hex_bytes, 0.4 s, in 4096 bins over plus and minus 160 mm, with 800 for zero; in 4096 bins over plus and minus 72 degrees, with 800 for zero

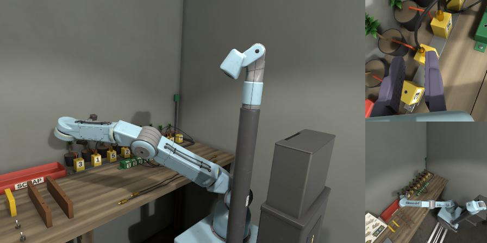R -410 344 996, 16 50 85, 97 6 -21, 24. Base. Camera 510, 1 23 97, 100 -5 0

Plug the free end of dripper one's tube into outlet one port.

A54B2D5DB75E7C4B04A99800800800
